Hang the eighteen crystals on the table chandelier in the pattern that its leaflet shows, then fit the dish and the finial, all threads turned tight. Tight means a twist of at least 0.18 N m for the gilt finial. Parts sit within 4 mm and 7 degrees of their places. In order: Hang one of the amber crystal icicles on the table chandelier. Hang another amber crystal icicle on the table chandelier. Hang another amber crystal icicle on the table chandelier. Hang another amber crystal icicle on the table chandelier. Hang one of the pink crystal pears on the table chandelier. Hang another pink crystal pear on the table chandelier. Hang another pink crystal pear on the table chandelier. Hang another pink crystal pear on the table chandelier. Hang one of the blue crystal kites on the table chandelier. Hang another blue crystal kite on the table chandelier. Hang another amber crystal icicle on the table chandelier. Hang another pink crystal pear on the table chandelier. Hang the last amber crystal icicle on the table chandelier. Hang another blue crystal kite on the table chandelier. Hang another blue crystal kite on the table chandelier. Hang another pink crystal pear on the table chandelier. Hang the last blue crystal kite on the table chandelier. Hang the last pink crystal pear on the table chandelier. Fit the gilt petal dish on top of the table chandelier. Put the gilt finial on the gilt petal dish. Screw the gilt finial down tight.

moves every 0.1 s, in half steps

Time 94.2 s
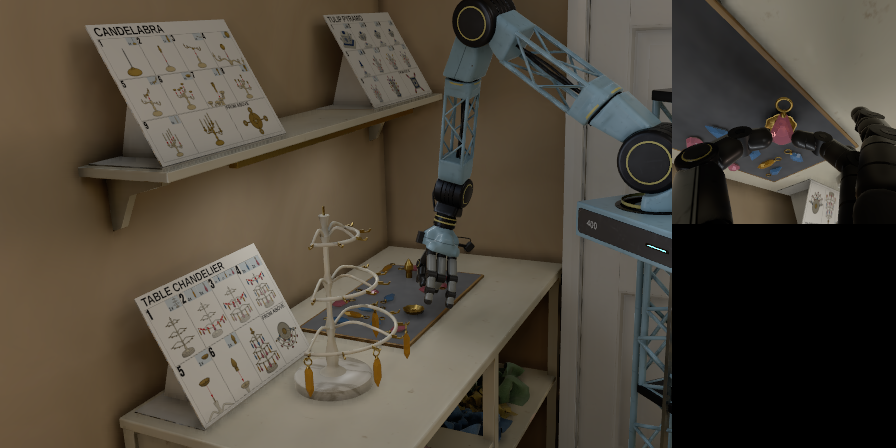C515 R554678737471595488525496403023t500474658i530596676m500519660r470595676e587504711

R533490375501486493500
R532492374501486493500t500505498i500499500m500492496
R532490374501484493500m500493497
R530490373501484493500t500504498m500494497
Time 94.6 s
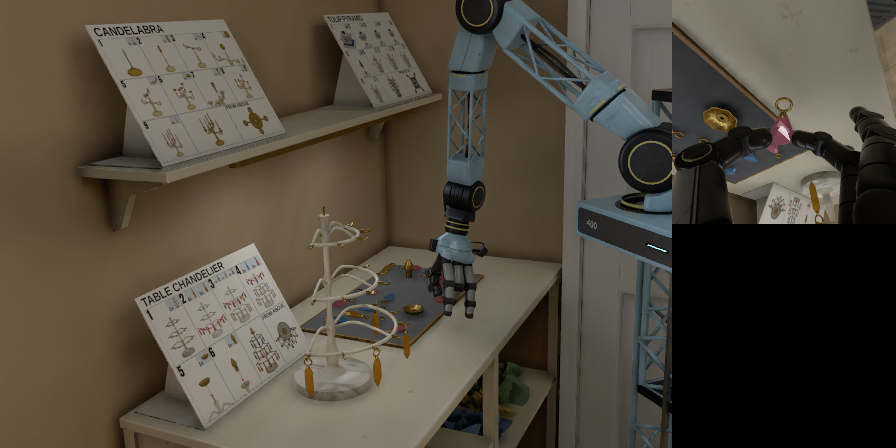C515 R560676711476596487535496406023t500474658i530594676m500519660r470594676e588497702

R527490372502482490500i500501500r500501500
R524490371504482489500t500503499i500504498m500496498r500504499
R520490371505480488500i500505498m500495498r500505498
R518490372505480488500i500505498m500496498r500505498
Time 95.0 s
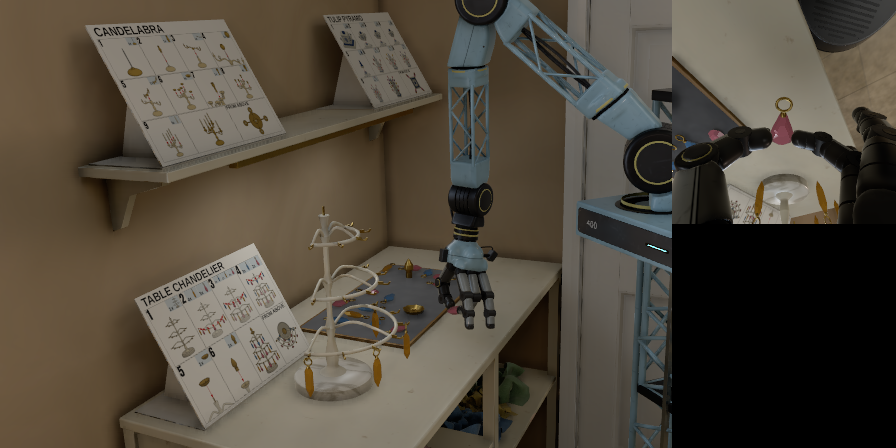C515 R564674685485598488546496411023t500474658i530598675m500519660r470598675e583492683

R514490372505478488500t500503498i500504498m500495498e492482410
R510490374507476487500m500496498e499482422
R504488379509476487500m500495498r500501499e505484448
R498488386510476488500e506490486
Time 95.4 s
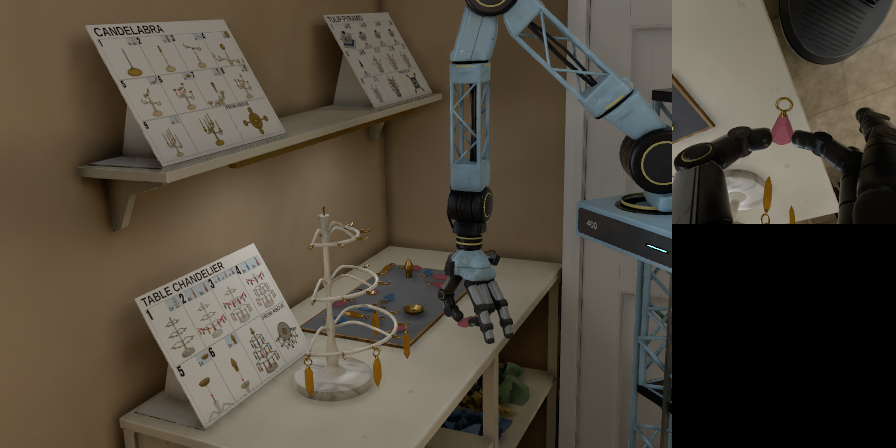C515 R566672659495600492560497420023t500474658i530601673m500519660r470601673e582488665

R493490389510474488500e502502517
R489490386511472486500e491514522
R482490381512470485500t500503499m500496498e477524507
R473488381515468486500m500495498e465532489
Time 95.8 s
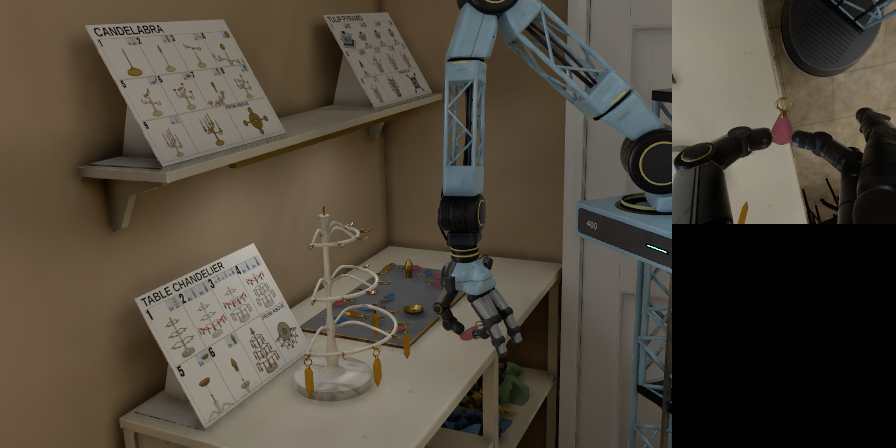C515 R563670636504600502575498433023t500473658i530601673m500519660r470601673e581490666

R463488387517466485500i500498501m500496498r500498501e457538468
R456490392518464486500i500499501m500495498r500499501e453544452
R445492396520462487500t500504498i500498501m500494497r500498501e450550440
R435492403523462488500t500505498i500497501m500493497r500497502e450554429
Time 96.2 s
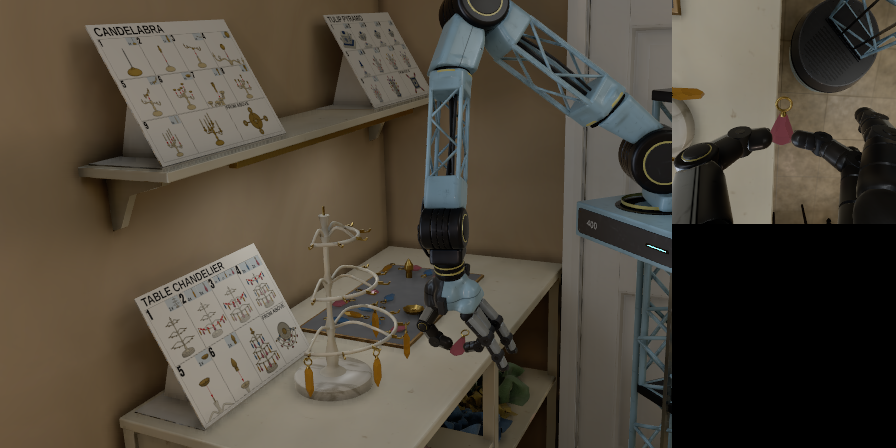C515 R554667615512598518589498455023t500473658i530600674m500519660r470600674e572499657

R424494413524462490500i500496502m500492496r500496502
R416496419525460492500t500506497m500491496r500496502
R406498429524460494500i500498501m500490495
R397502438526460498500i500498501r500498501
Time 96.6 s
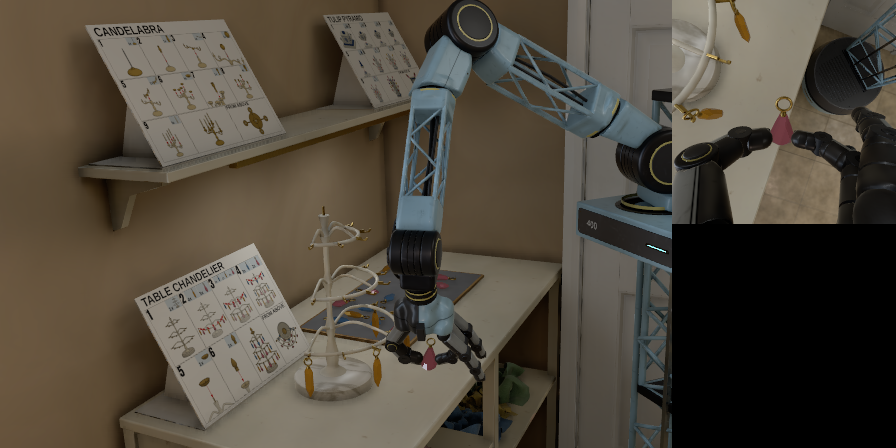C515 R536666599510592537598497481023t500474658i530596676m500519660r470596676e563511640

R387506450525460501500
R382508457523462502500
R385510469520466503500e479566437
R395510479518470504500e483560448
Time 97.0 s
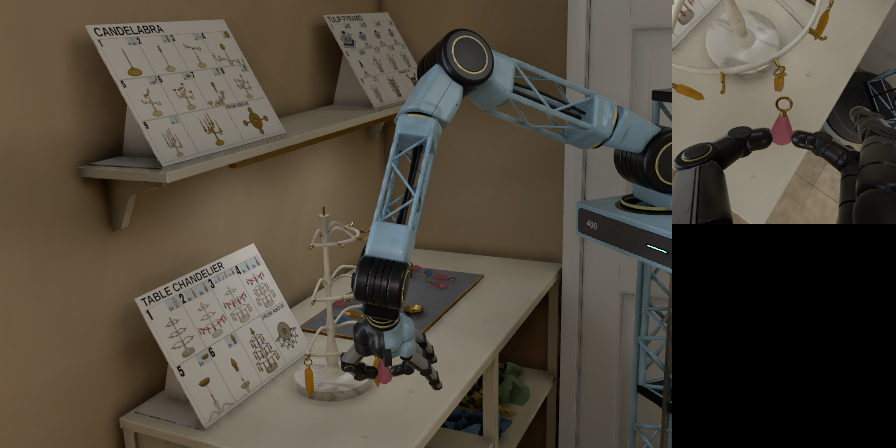C515 R512668591500585552600497506023t500474658i530595676m500519660r470595676e557525625

R416510489514478506500e489544461
R438506493510484506500
R461506498505490504500
R476502501502494504500
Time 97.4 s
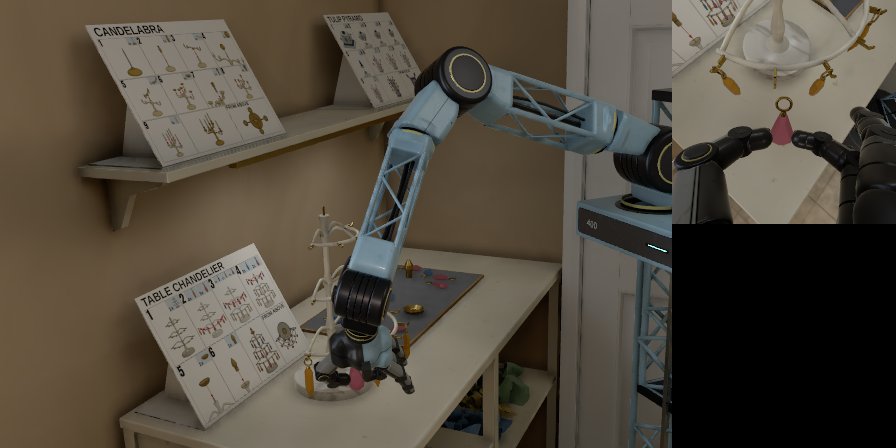C515 R501669589493582557599497515023t500474658i530595676m500519660r470595676e555533619

R489502501m500492496r500499500
Rt500503498i500499500m500495498
R498500501499498503500i500502499m500496498r500502499
Ri500505498r500505498
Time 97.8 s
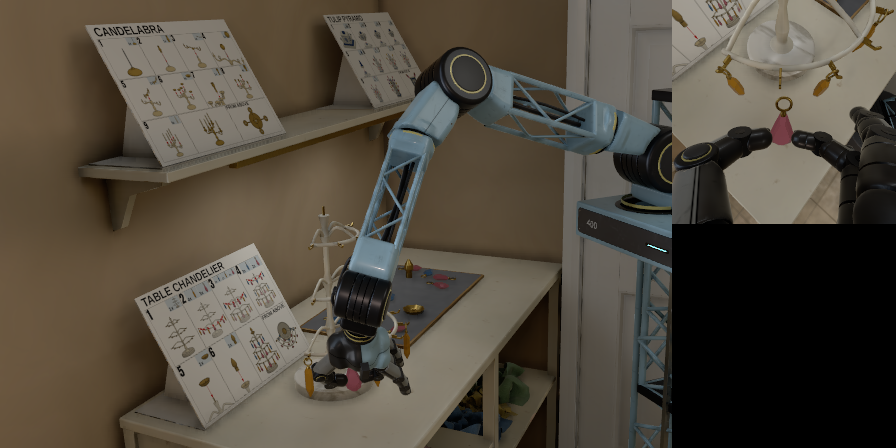C515 R500669589491582557599499517023t500474658i530595676m500519660r470595676e555533618

Ri500506497r500506497
R501500502i500505498r500505497
R497502508502500499500
R494504519501500497500
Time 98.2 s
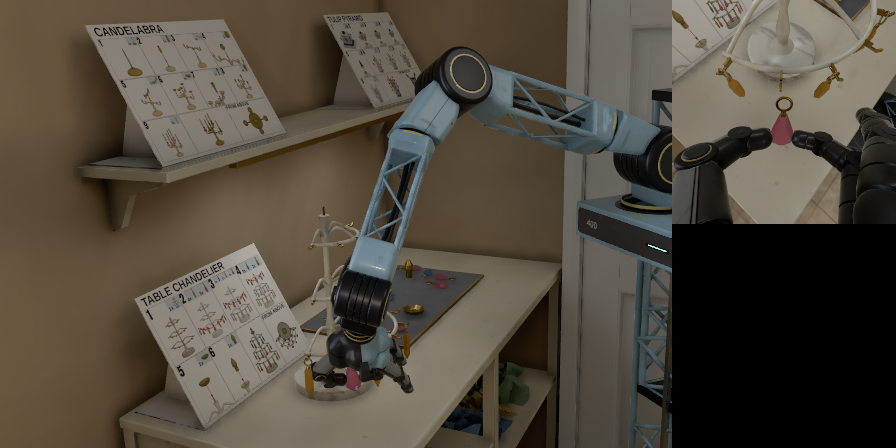C515 R500669590491582557599499517023t500474658i530601673m500519660r470601673e555533619

R490506521t500503499i500501499r500502499
R492504520501498497500
R496506513
R496506511
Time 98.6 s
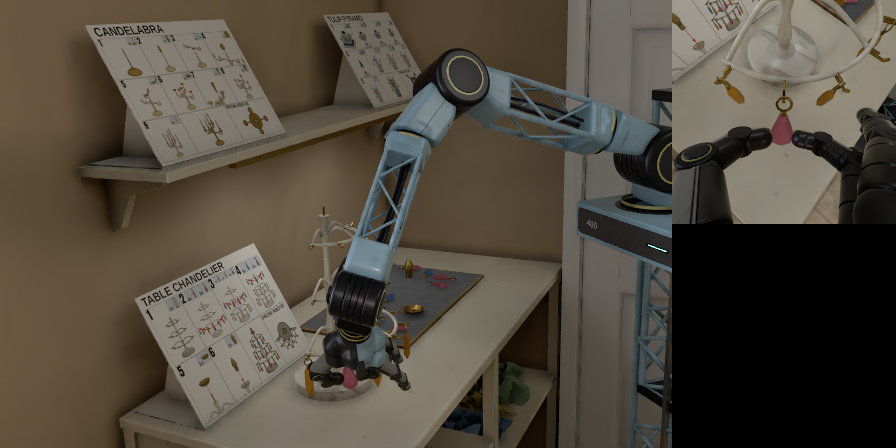C515 R498670594492581557598497517023t500474658i530602673m500519660r470602672e554534620

R496508509501500502500
R497510508501502502500
R500512504501502502500
R500510504501502502500
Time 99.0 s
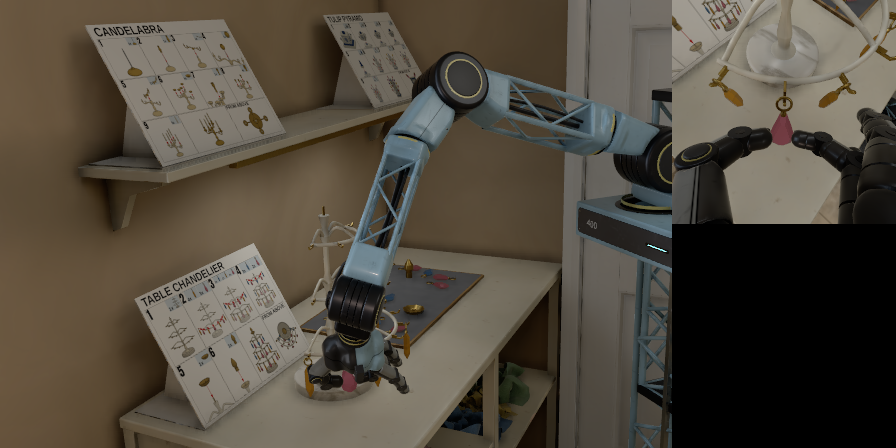C515 R498673595492581558599498516023t500474658i530602673m500519660r470602672e554535620

R498506505
R497502504501500502500
R499500503
hold
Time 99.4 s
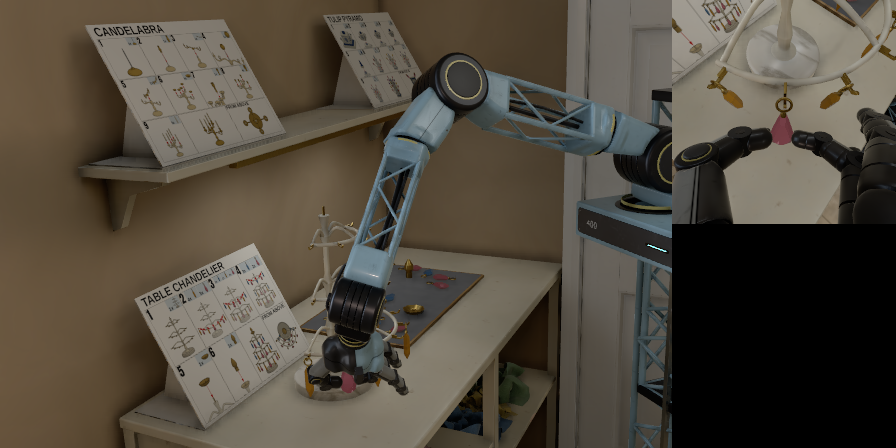C515 R498673596491581559599499516023t500474658i530602673m500519660r470602672e554536620

hold
R500500500
Rt500502499m500497499
Rt500501500m500499500
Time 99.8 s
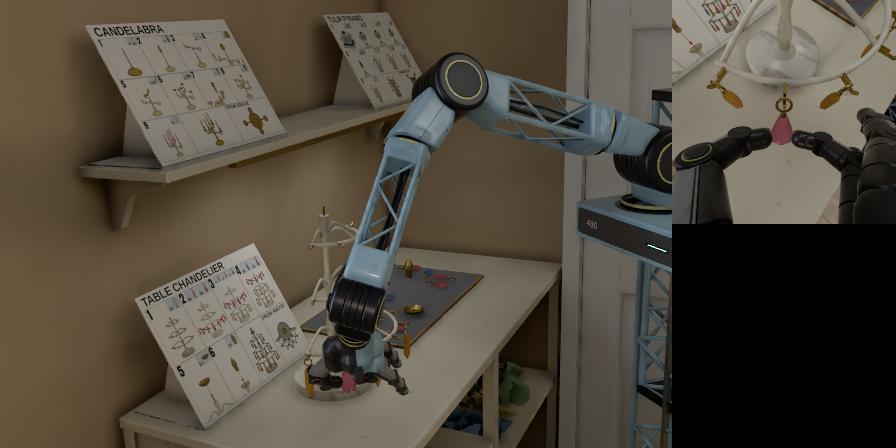C515 R498673596491581558599499516023t500474658i530602673m500519660r470602672e554536620

Rt500499500m500501500
hold
Rt500499500m500501500
Rt500498500m500502500
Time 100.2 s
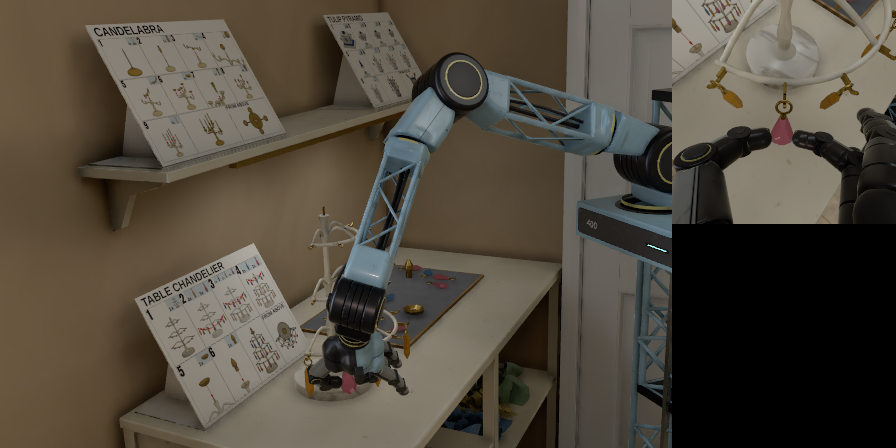C515 R498673596491581558599499516025t500473658i530602673m500520661r470602672e554536620

Rt500497500m500503500
Rt500494500i500506496m500508500r500506496
Rt500492501i500513492m500510500r500513492
Rt500494500i500517489r500517489
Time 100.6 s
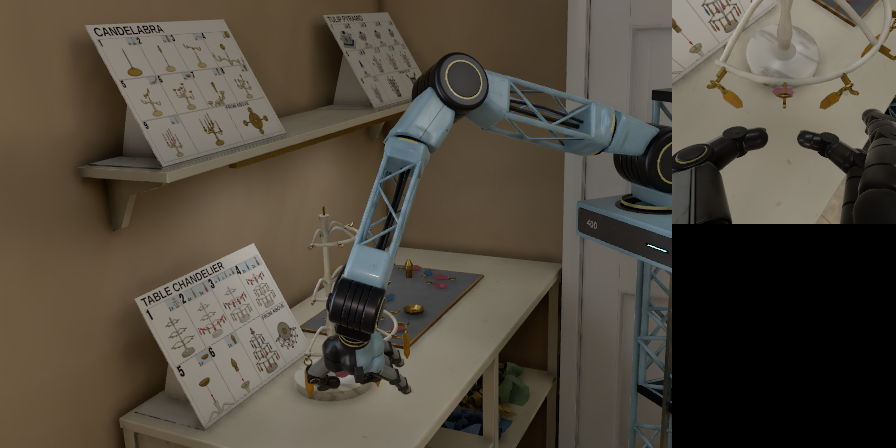C515 R498673596491581558599499516038t500467658i530610668m500528661r470610668e554536620

Rt500498500i500515490r500515490
Ri500510492
Ri500506495m500501499r500506495
Ri500504497r500504497
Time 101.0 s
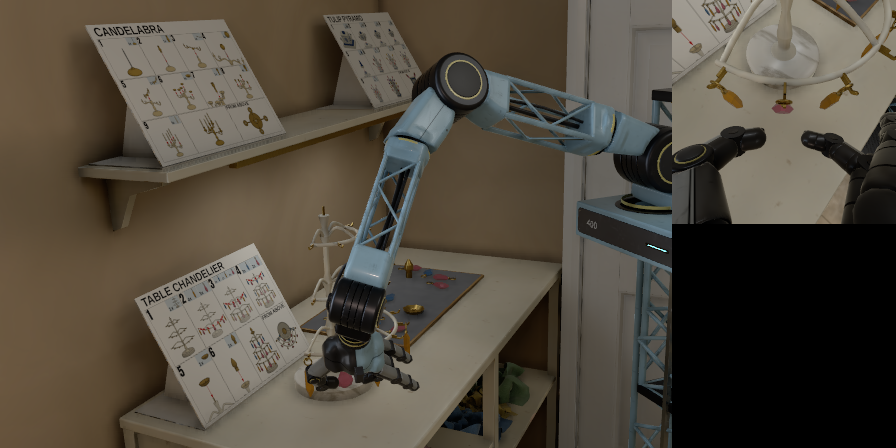C515 R498673596491581558599499516042t500466658i530623658m500531660r470622659e554536620

hold
Ri500501499
hold
hold
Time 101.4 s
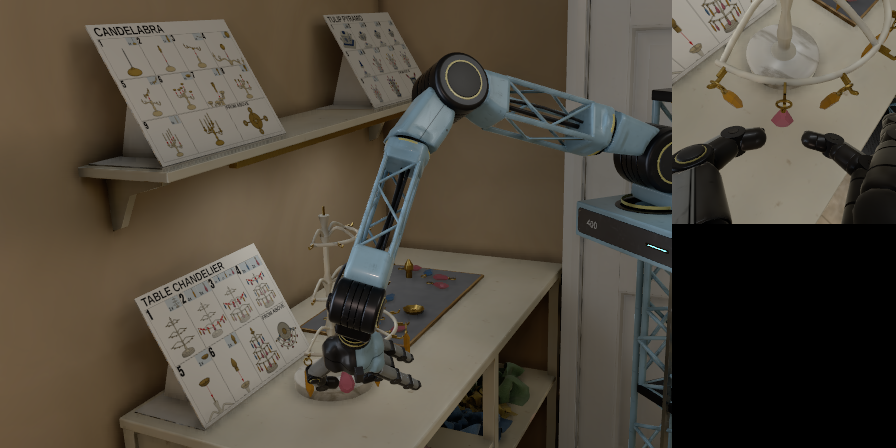C515 R498673596491581558599499516043t500466658i530624657m500532660r470624657e554536620

hold
hold
hold
hold
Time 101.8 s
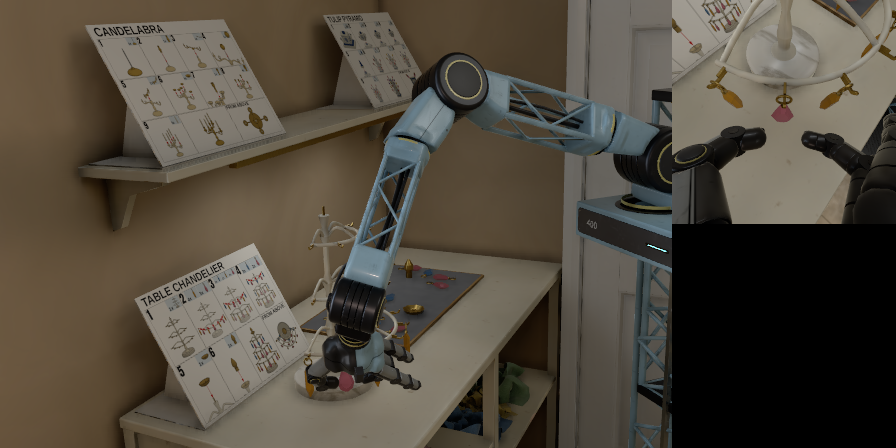C515 R498673596491581558599499516043t500466658i530624657m500532660r470624657e554536620

hold
hold
hold
hold
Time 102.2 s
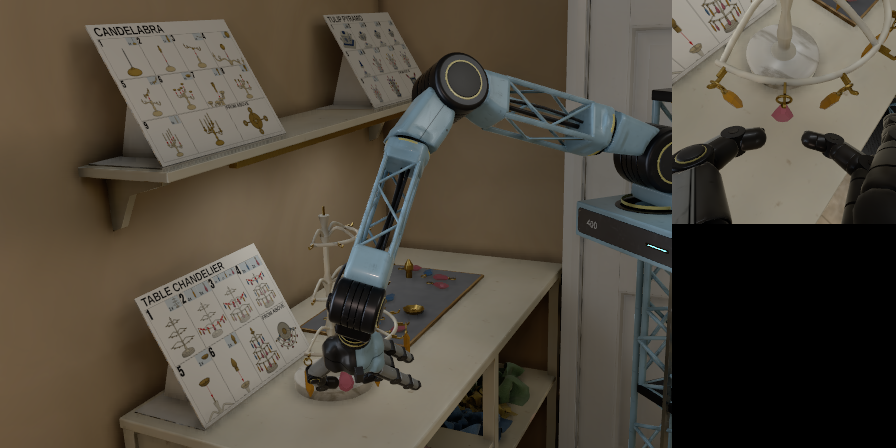C515 R498673596491581558599499516043t500466658i530624657m500532660r470624657e554536620

hold
hold
hold
hold
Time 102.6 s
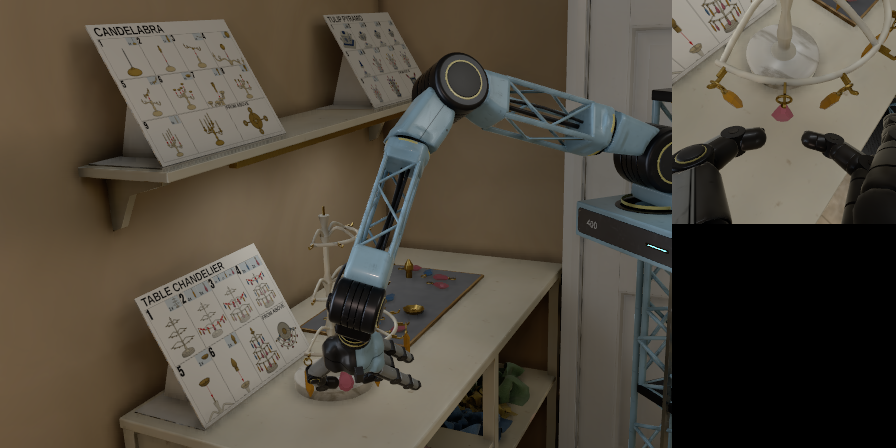C515 R498673596491581558599499516043t500466658i530624657m500532660r470624657e554536620

hold
hold
hold
hold
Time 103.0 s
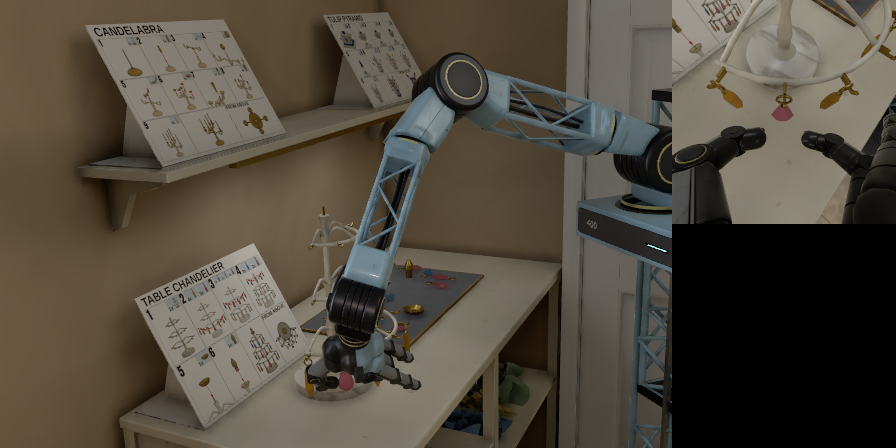C515 R498673596491581558599499516043t500466658i530624657m500532660r470624657e554536620

hold
hold
hold
hold
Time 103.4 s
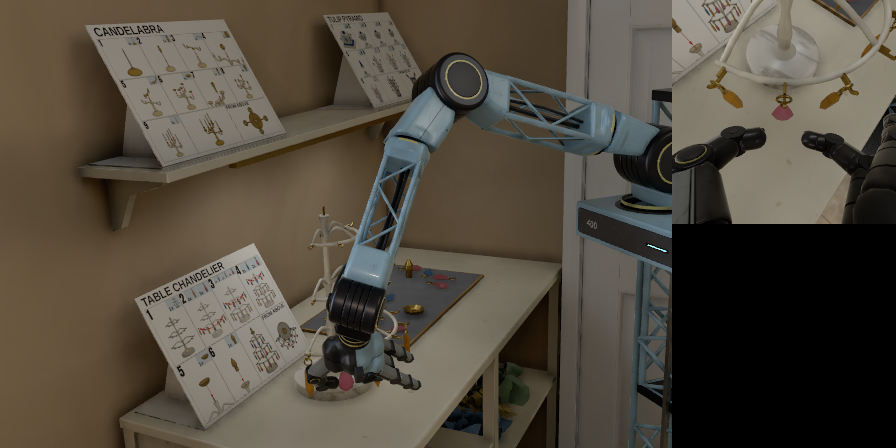C515 R498673596491581558599499516043t500466658i530624657m500532660r470624657e554536620

hold
hold
hold
hold
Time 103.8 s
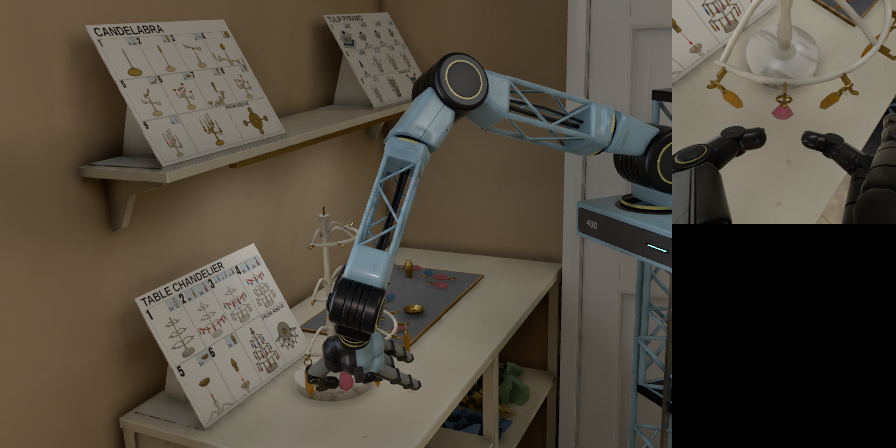C515 R498673596491581558599499516043t500466658i530624657m500532660r470624657e554536620

hold
hold
hold
hold
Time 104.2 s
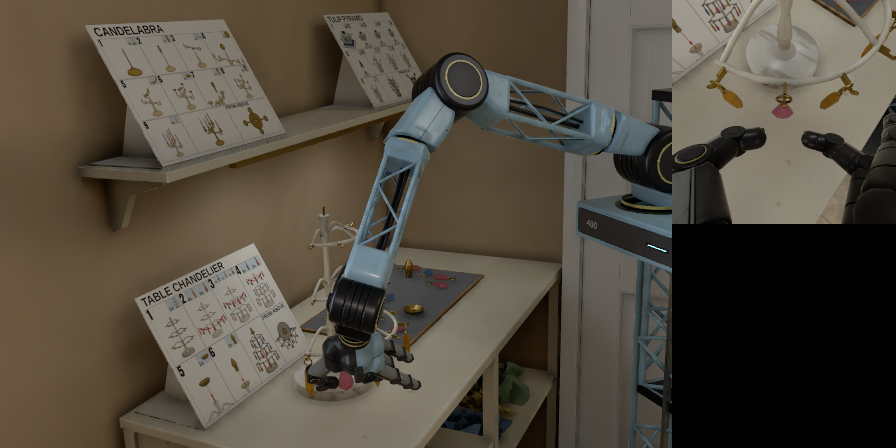C515 R498673596491581558599499516043t500466658i530624657m500532660r470624657e554536620

hold
hold
R500494496
R502484490
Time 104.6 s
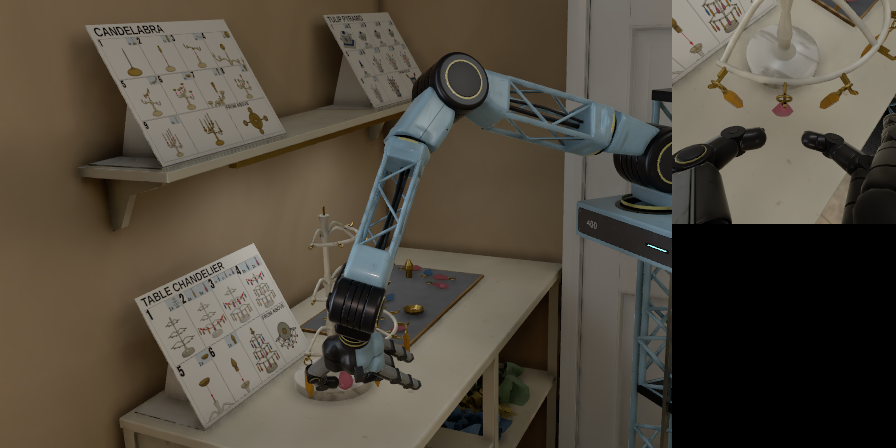C515 R498673596491581558599499516043t500466658i530624657m500532660r470624657e554535620

R512470483497498499500
R525462483495496498500e513462516
R549458495490494498500e518442531
R573458510487496497500e524426544
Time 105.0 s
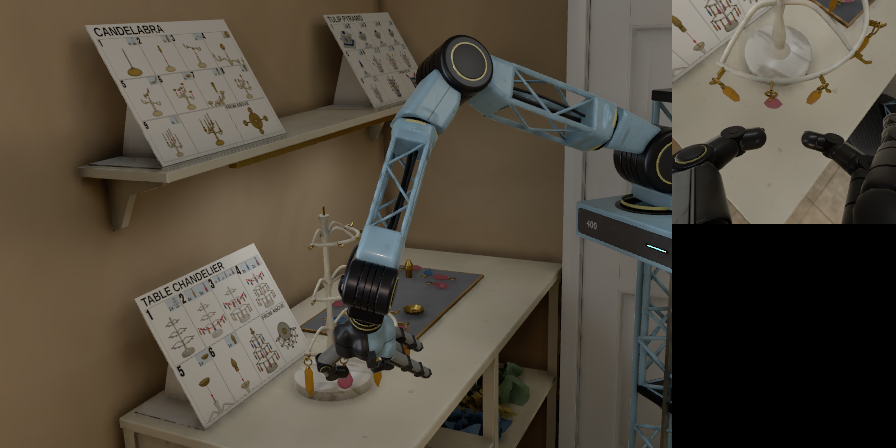C515 R505665593490583554598499520043t500466658i530624657m500532660r470624657e556528623

R595460528485500497500
R608464540483506493500
R610470554481510494500
R609472564481514494500e542422582
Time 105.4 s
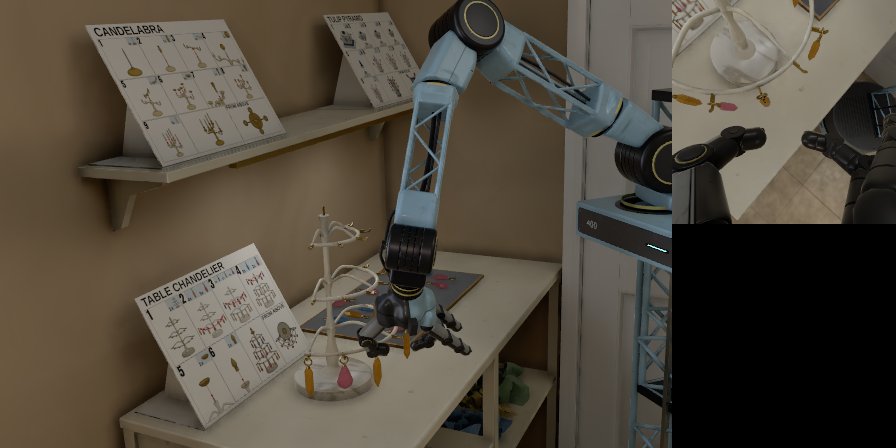C515 R526658602493590544599499516043t500466658i530624657m500532660r470624657e564510634

R605476574481518494500
R597480585480520492500
R586486595478524493500
R577488602479526495500
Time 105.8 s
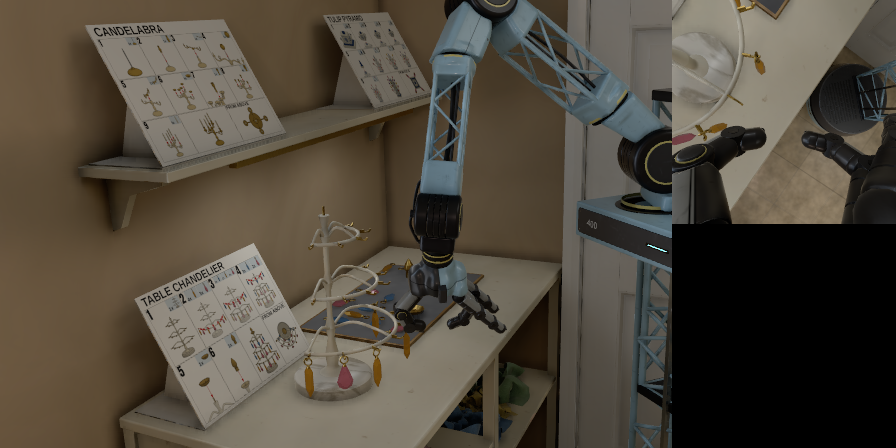C515 R545655619501595531600498502043t500466658i530624657m500532660r470624657e574495651

R562492610480528497500
R548496612479528497500
R532500612479528499500e552470593
R520502611482528500500e547480588
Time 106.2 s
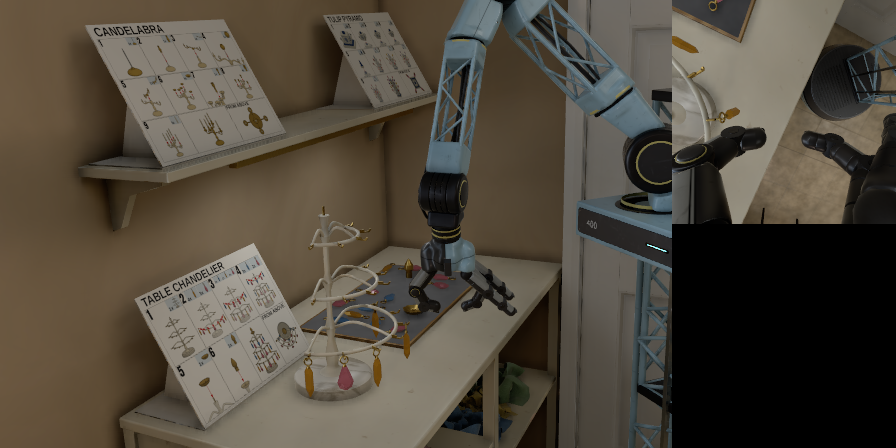C515 R555654641506598517599497484043t500466658i530624657m500532660r470624657e586486670

R509506605484526499500e542490591
R499508604485526501500e537500595
R491510606484526504500e535506596
R483510607484526504500
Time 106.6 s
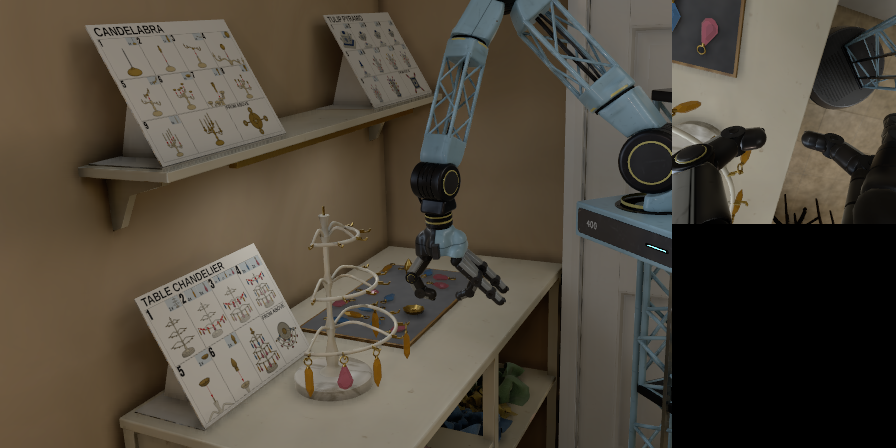C515 R554656662506600505594495466043t500466658i530624657m500532660r470624657e594485689

R475512609487524505500
R465516612487526505500
R457520614486526507500
R449522616486526507500
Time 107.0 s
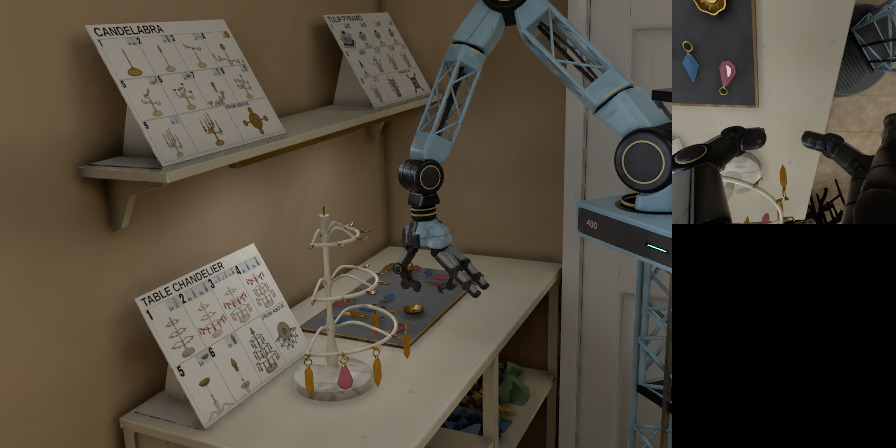C515 R547659685503600494586494450043t500466658i530624657m500532660r470624657e601491710

R444524616488526508500
R439524610488524508500
R437526606491522509500
R433528606491522509500
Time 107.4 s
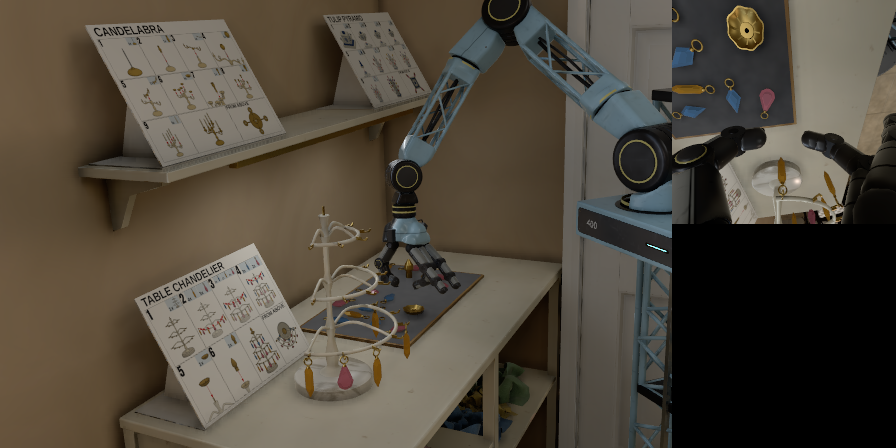C515 R534664708497599486577494437043t500466658i530624657m500532660r470624657e606503730

R430530605491522509500
R428532602491520509500
R427534600492518511500
R425536596494518510500
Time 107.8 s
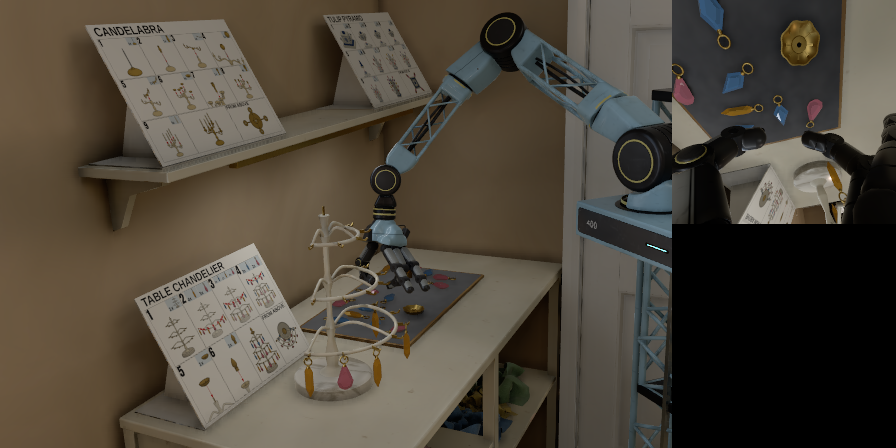C515 R519671729489597480568493427043t500466658i530624657m500532660r470624657e608520744

R424538597494516510500
R423540595494516510500
R424544593494514510500
R428544584496512509500
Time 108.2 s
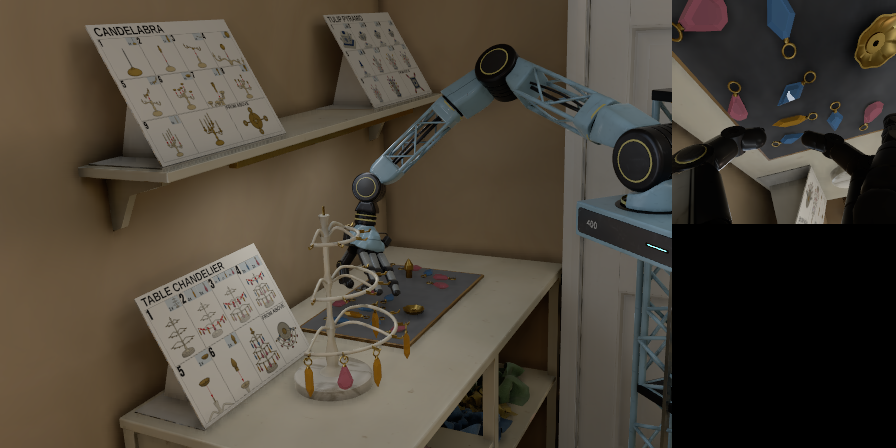C515 R504679749482595476560492421043t500466658i530624657m500532660r470624657e607539753

R437540575496510509500
R450532557498508510500
R464524540499504507500
R477514521500502504500
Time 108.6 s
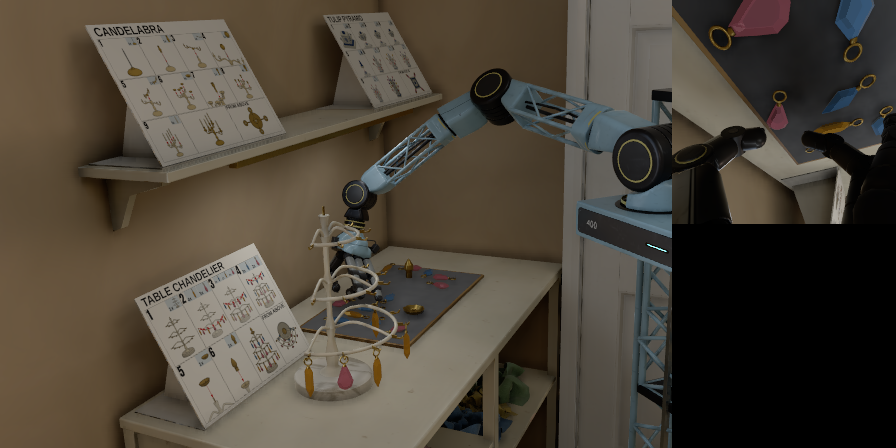C515 R495686760477594475557492418043t500466658i530624657m500532660r470624657e604555756

R485508510
hold
R498500501
hold
hold
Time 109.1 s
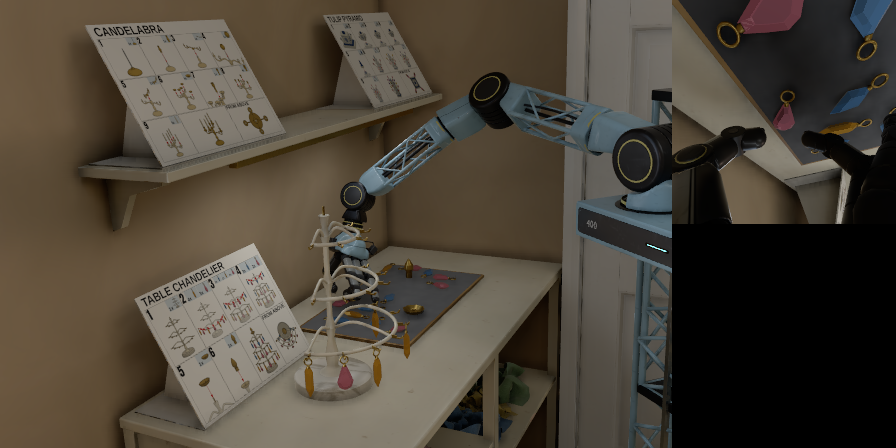C515 R493686761476594475557493418043t500466658i530624657m500532660r470624657e604557756

R498506496501502502500
R496514493501504502500
R495522491500504500500
R496526493
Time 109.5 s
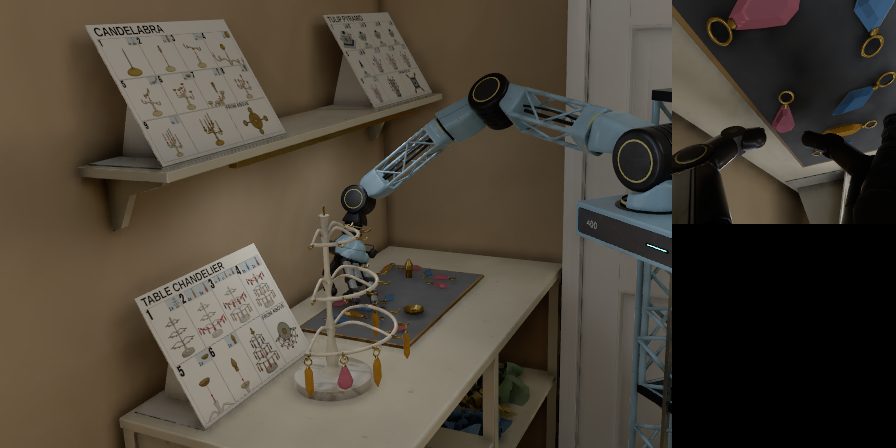C515 R493689760475594476555494417043t500466658i530624657m500532660r470624657e603558756

R498528496500502500500
R500524500
R500516500
R499512498
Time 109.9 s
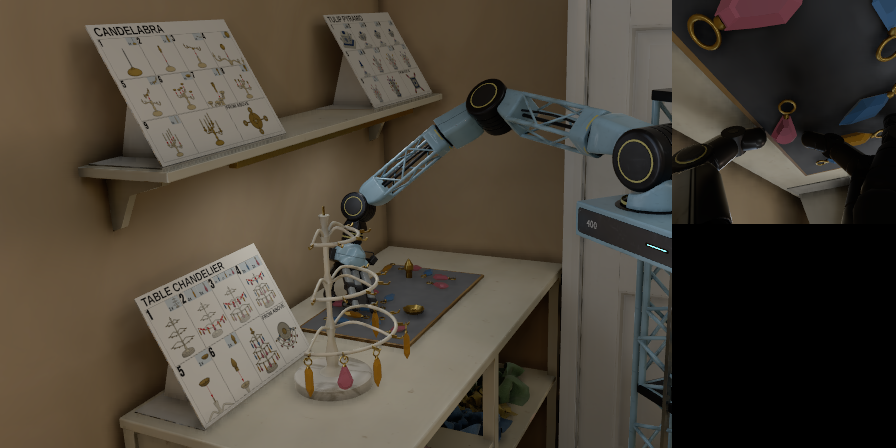C515 R492693760474594476555494416042t500467657i530624657m500532660r470624657e602561756

hold
R501508497
hold
Rt500498502
Rt500501502m500499500
Rt500504501m500495500
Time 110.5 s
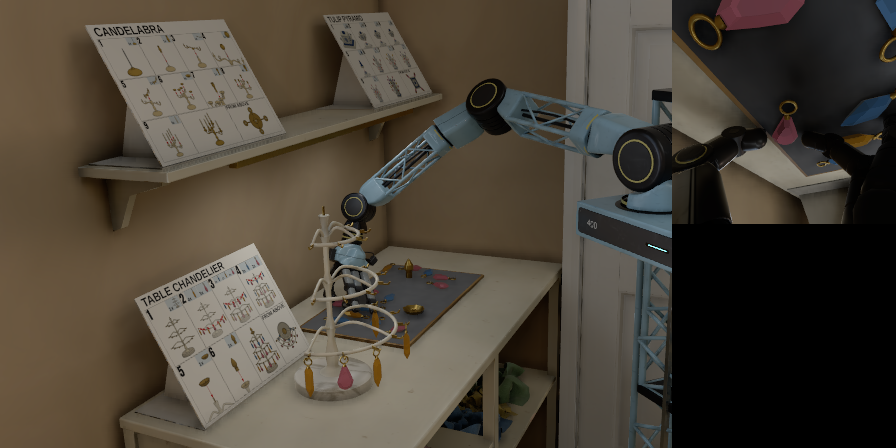C515 R492694760474594477555495416041t500468657i530624657m500532660r470624657e601561756

hold
Rt500504501m500495500
Rt500503501m500495500
Rm500495500
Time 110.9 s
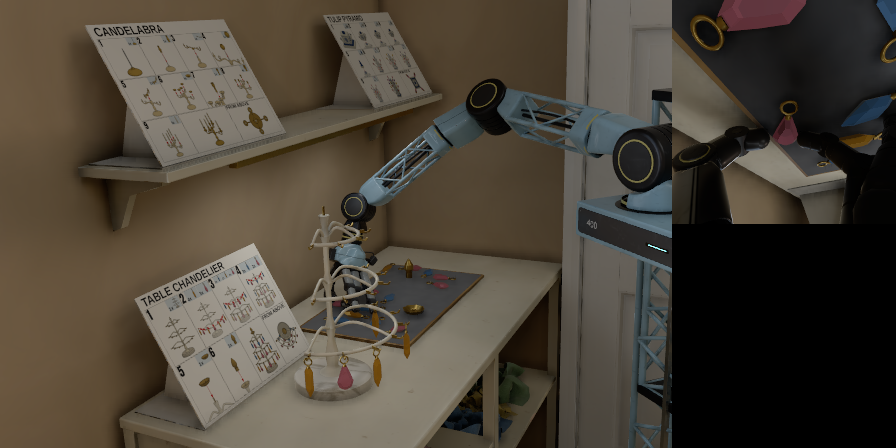C515 R492694760474594477555495416032t500471657i530624657m500525660r470624657e601561756

Rt500503501m500495500
Rt500503501m500495500
Rt500503501m500495500
Rt500503501m500499500
Rt500501500i500499501m500497499
Rt500502499i500494505m500496497r500497503
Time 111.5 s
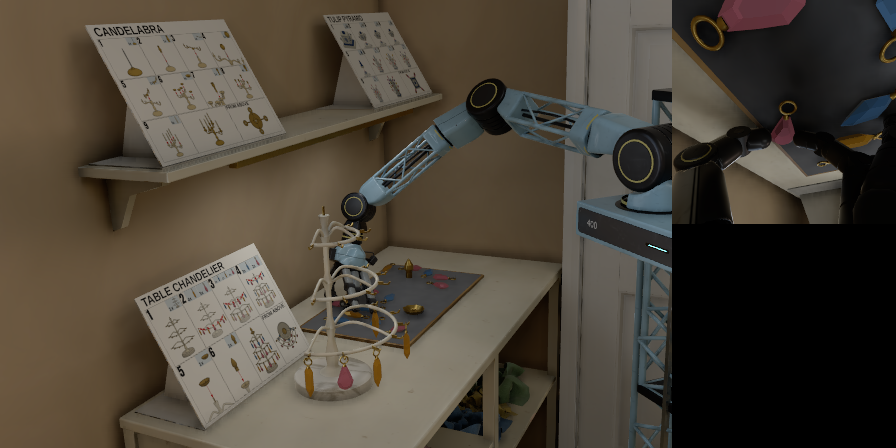C515 R492694760474594477555495416026t500473657i530624657m500521660r470624657e601561756

Rt500501499i500493506r500495504
Rt500503500i500492506m500494498r500494505
Ri500493506m500495499r500495504
Ri500492506r500494504
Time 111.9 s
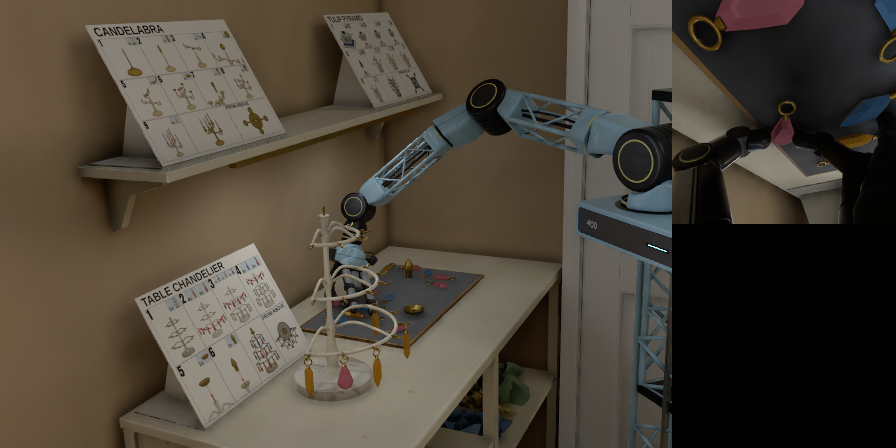C515 R492694760474594476555494416025t500472657i530619661m500520659r470619662e601561756

hold
Ri500494504r500495504
Ri500494505r500496503
Ri500493505
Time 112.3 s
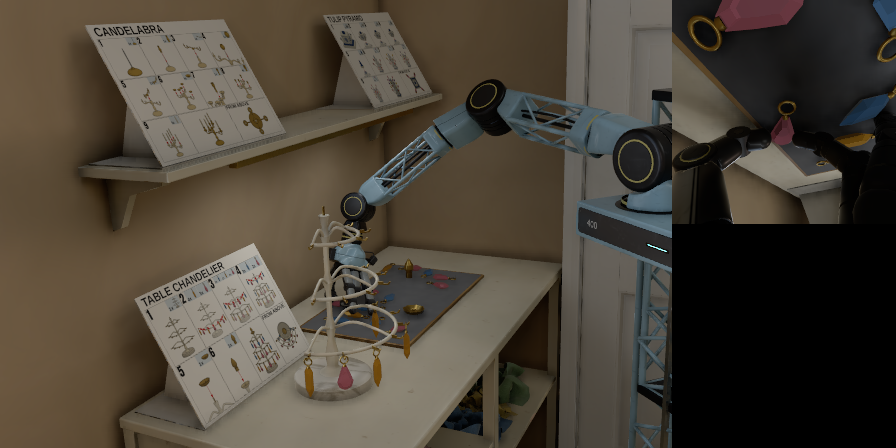C515 R492694760475594476555493416025t500473657i530617663m500520660r470613666e601561756

R500500496
R500490496i500497502
R500470496503498501500i500496503
R507454492504494498500t500504499i500495503m500494498r500499501
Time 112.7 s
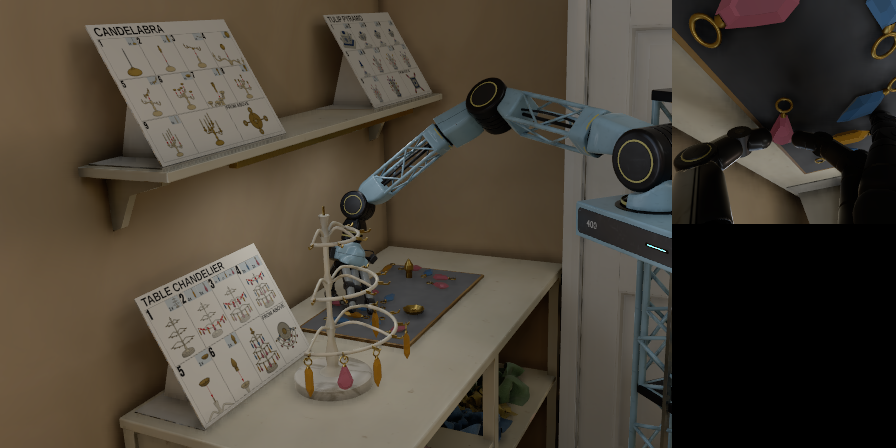C515 R493691760475594476555493417023t500473658i530614666m500519660r470611668e602559756

R523448475508482494500i500493504r500495503
R543456456510470488500i500494504m500495499
R559460434512464485500i500493504m500495498
R575460422514460484500t500504498i500493504m500494497r500495503e500412469
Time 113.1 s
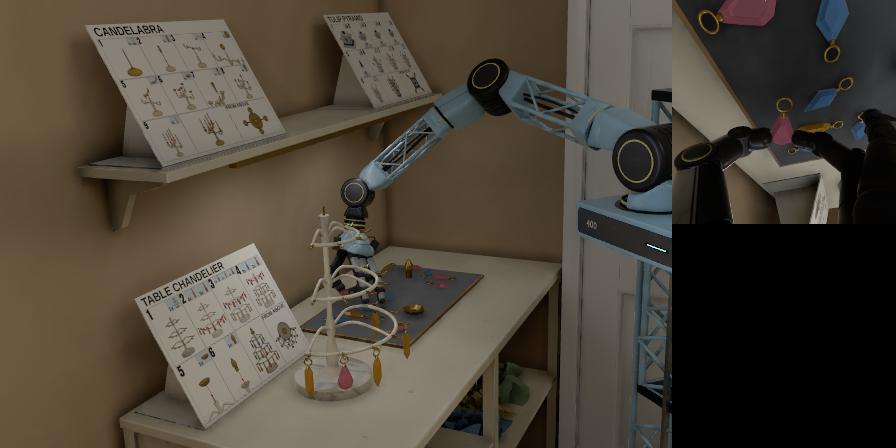C515 R500682752485597479568495427023t500473658i530607670m500519660r470606671e602546752

R583462411517458485500t500505498i500493504m500493497r500493504e499408462
R585464407518458486500i500493504m500492496r500493504
R583466404518460486500t500506497i500494503m500491495r500495503
R583468402516460487500t500507497m500490495r500496502
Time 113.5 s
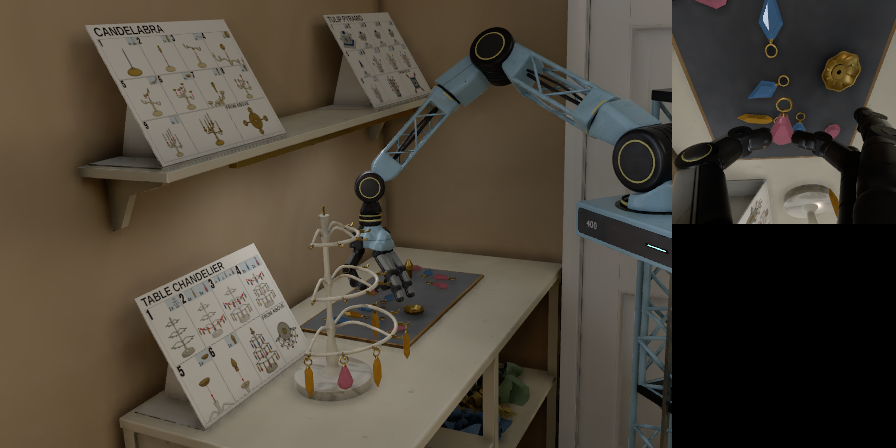C515 R517675733498599489586496449023t500474658i530598675m500519660r470599674e602526743

R582470400517462489500i500497501
R578472398518462491500
R574476395519460493500r500498500
R572478394519460493500e473430408
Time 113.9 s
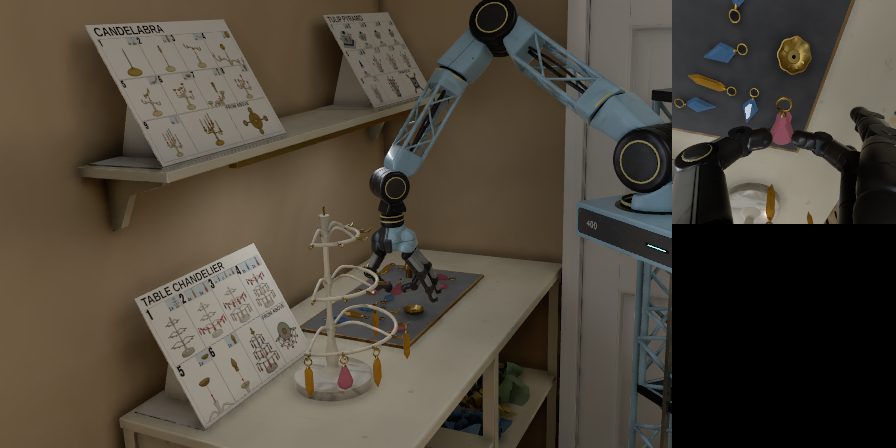C515 R533669713504600502596497474023t500474658i530595676m500519660r470596676e598508727

R569480393518462495500i500499500r500498501e473436402
R566480392519462497500e470440392
R558482390520462499500e469452395
R552486391520462499500e469466404
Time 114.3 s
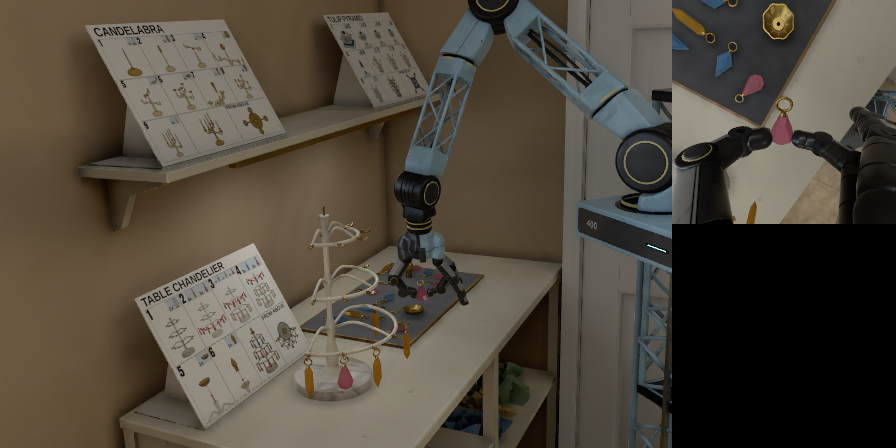C515 R546665691503599517600497501023t500474658i530594676m500519660r470595676e592495705

R544490392518462500500e467476405
R538492393517462503500t500505497m500493497r500499500e464482402
R531494390518460504500t500503498i500502499m500496498r500502499e461492401
R525498386518460504500i500505498r500504498e456502401
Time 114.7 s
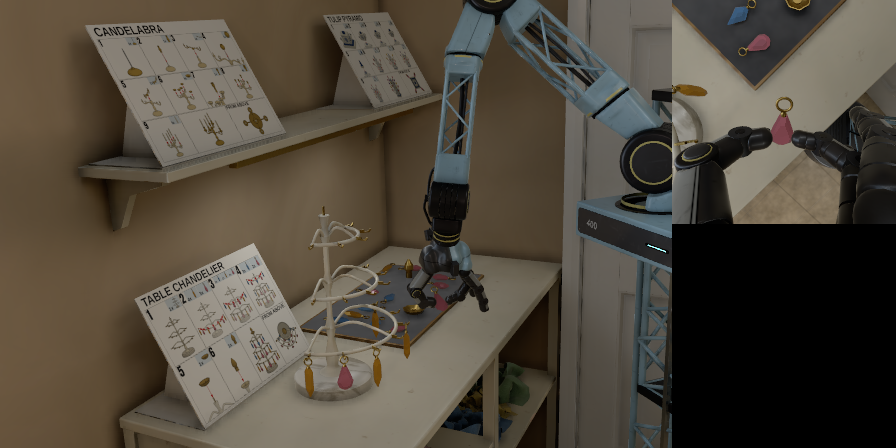C515 R554663669494595529596497528023t500474658i530594676m500519660r470594677e585491685

R513502384517456507500i500506498r500506497e454514400
R499506379516454510500i500505498r500505497e450524397
R487508381517452512500m500495498e448532398
R475514385516450514500t500504498i500499500m500494497r500499500e449540400
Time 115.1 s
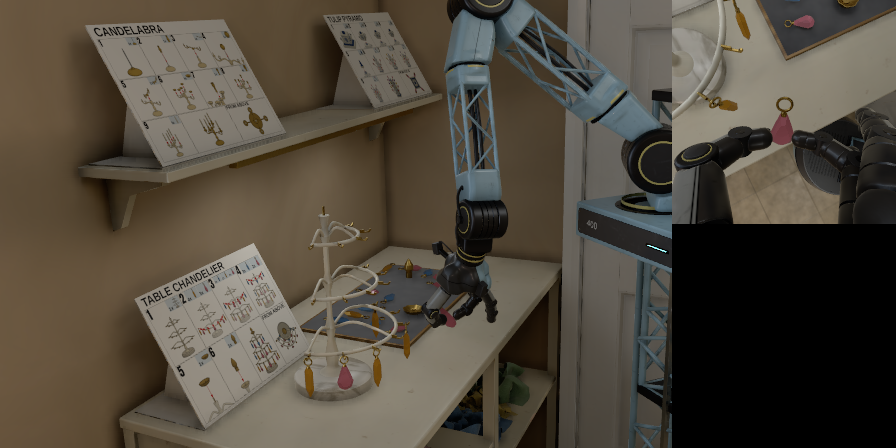C515 R554664645478591536582498556023t500474658i530600674m500520660r470600674e575495665

R458516391514448515500t500505498i500497501m500493497r500497501e454544409
R447518401512450514500i500496502m500492496r500496502e460546422
R447518422509456513500t500506497m500491496e468538442
R454514445505466511500i500497502m500490495r500497502e478530462
